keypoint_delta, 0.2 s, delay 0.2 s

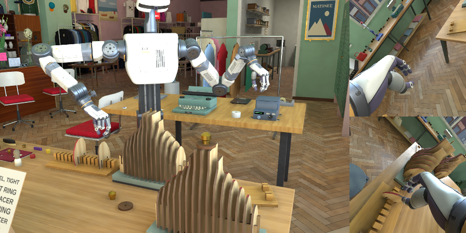R -356 450 1419, 0 100 0, 95 0 -32, 18, tips 15 30 125, 23 63 125, 6 63 125, -10 40 66, -21 39 59. L 451 291 1658, 0 100 0, -65 0 76, 23, tips 15 -28 124, 23 -66 126, 6 -66 125, -10 -40 66, -22 -39 60. Base. Camera 637, 0 26 97, 100 1 0

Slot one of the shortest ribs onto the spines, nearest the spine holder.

R501529498499500502499500502t500500500i500500500m500500500r500500500l500500500 L500500500497500504503500497t500501500i499500500m500500500r500500501l500500500 B500500500
